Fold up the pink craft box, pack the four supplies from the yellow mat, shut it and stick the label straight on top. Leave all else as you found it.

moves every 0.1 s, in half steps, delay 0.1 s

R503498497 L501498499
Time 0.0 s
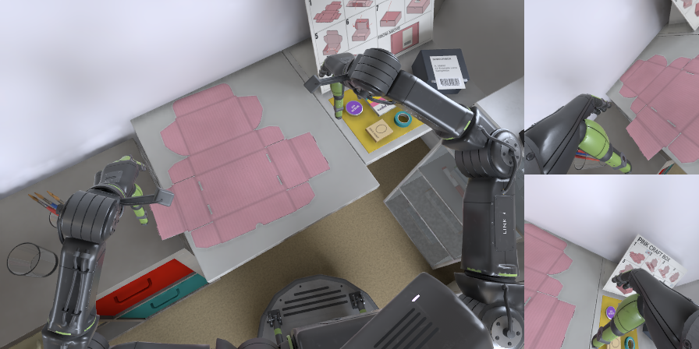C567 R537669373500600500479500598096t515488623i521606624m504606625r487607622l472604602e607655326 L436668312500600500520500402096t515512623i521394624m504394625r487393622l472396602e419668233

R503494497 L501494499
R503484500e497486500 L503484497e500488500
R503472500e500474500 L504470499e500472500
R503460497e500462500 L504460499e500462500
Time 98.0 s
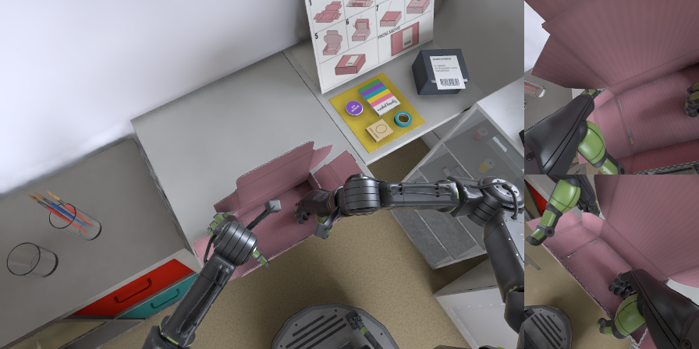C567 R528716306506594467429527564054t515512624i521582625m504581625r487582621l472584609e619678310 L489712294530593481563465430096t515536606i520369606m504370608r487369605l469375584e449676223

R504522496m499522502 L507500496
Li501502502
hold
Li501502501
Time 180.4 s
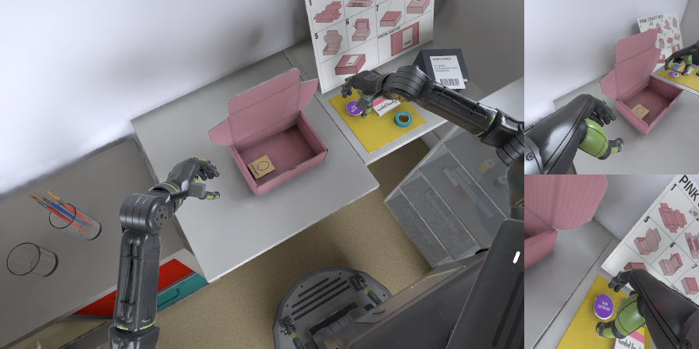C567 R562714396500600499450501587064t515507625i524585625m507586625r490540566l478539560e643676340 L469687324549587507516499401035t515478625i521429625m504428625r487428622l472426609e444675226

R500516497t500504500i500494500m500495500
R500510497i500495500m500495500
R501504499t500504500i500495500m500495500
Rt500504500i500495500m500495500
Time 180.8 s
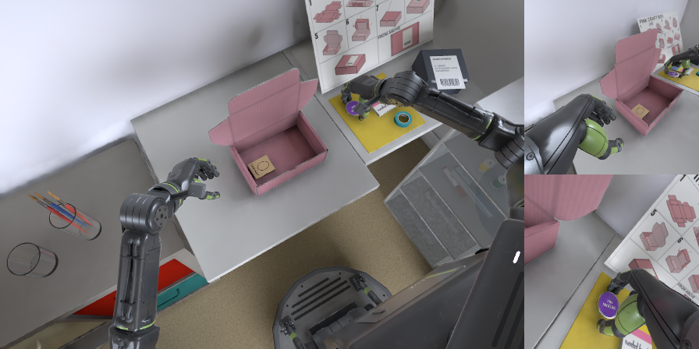C567 R562719396500600499450501587053t515511625i524578625m507580625r490540566l478539560e642677339 L469687324549587507516499401035t515478625i521429625m504428625r487428622l472426609e444675226

R501500499t500504500m500495500
Rt500504500i500496500m500495500
Rt500499500i500501500m500495500
Rt500499500m500495500
Rt500503500i499499500m500499500
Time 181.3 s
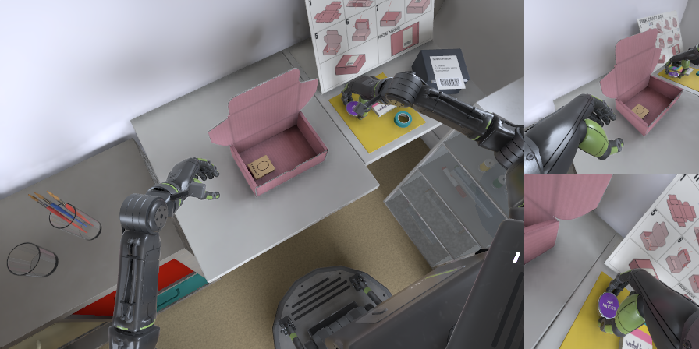C567 R562719396500600500450500587047t515513625i524575625m507575625r490540566l478539560e642677339 L469687324549587507516499401035t515478625i521429625m504428625r487428622l472426609e444675226

Rt500512499i499495500m500497499r500500498l501501498
Rt501518497i499492499m499494498r500500497
Rt501519497i499491499m499492498l501500497
Rt501518497i499489498m499490498r500500497l501500497
Rr500500497
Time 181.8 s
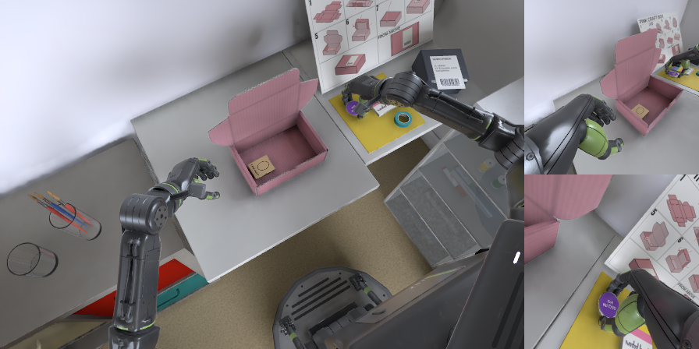C567 R562719396500600500450500587044t515516624i524575625m506575625r490540564l479540558e642677339 L469687324549587507516499401035t515478625i521429625m504428625r487428622l472426609e444675226

R501502499l500500498
Rr500500497l500500498
R503496497
R501468496t501518497r500501497l500501498
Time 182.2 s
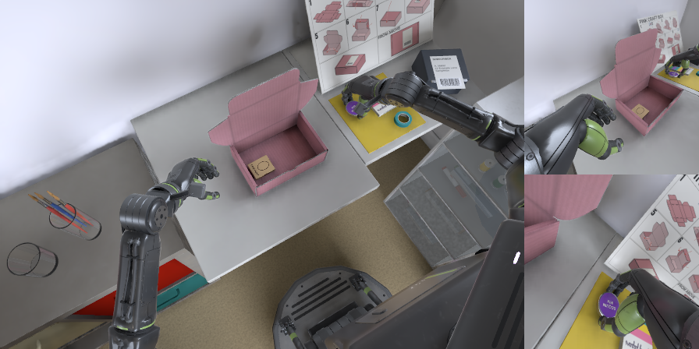C567 R562719396500600500450500587043t515516624i524574625m506575625r490540560l479539554e643677339 L469687324549587507516499401035t515478625i521429625m504428625r487428622l472426609e444675226

R498436493
R490422473
R479428449r500501498l500501498
R465438424
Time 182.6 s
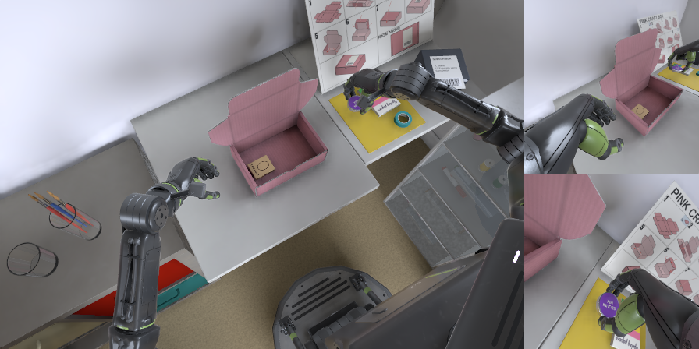C567 R561706392500600500450500587043t515516624i524574625m506574626r490541558l479540553e643674341 L469687324549587507516499401035t515478625i521429625m504428625r487428622l472426609e444675226

R450448408
R432462412r499501499l500501499e441502521
R412474427e413506524
R396488438e391512520
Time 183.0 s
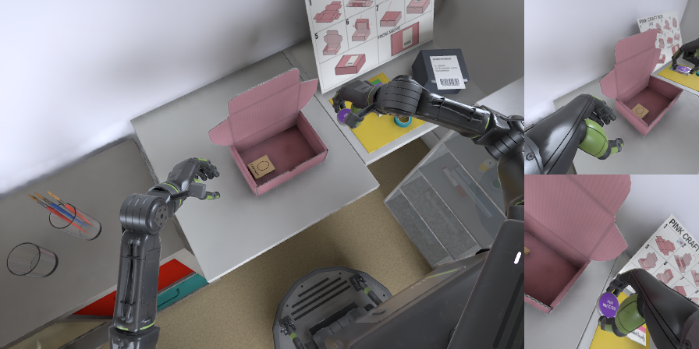C567 R548696374500600500450500587043t515516624i524574625m506574626r490542556l478542551e635674344 L469687324549587507516499401035t515478625i521429625m504428625r487428622l472426609e444675226

R384498444e379512514
R382500447e376508505
R384498447e377502495
R384498447e380496487
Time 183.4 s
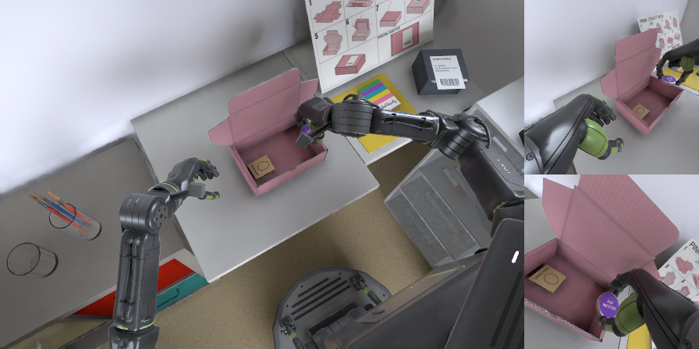C567 R520696360501600499450501587043t515516624i524574625m506574626r490542556l478542551e603676346 L469687324549587507516499401035t515478625i521429625m504428625r487428622l472426609e444675226

R387500450e385494478
R403510456e405496475
R423522465e429500473
R456540482
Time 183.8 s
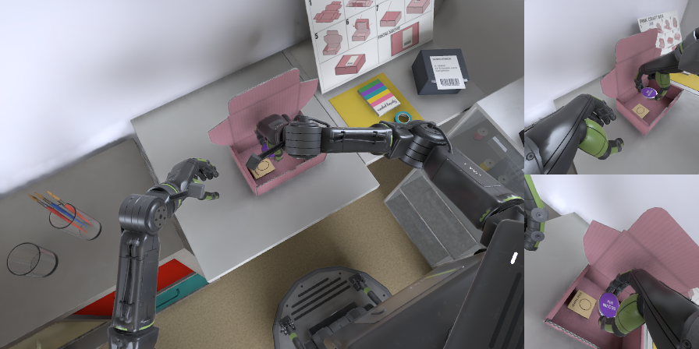C567 R499698351501600499450501587043t515516624i524574625m506574626r490542556l478542551e586675342 L469687324549587507516499401035t515478625i521429625m504428625r487428622l472426609e444675226

R486554495
R500560500t500518497m501491497r500501500
R503554500t500514498i499493499m501493498
R503542500t500505500i500498500m500498500r500501500
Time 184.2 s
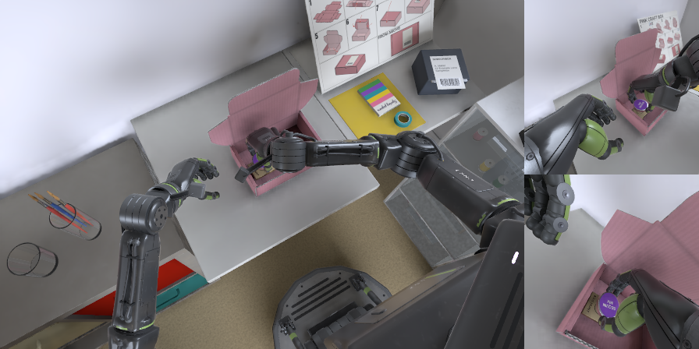C567 R495711350500600499450501587043t515516625i524574625m507575625r490543556l478542551e582681338 L469687324549587507516499401035t515478625i521429625m504428625r487428622l472426609e444675226

R503528500t500499500i500501500m499501500r500499500
R503512500t500497500i500503500m499503500r500499500
Rt500495500i500505500m499505500
Rt500492500i500511500m500511500r500500503l501498503
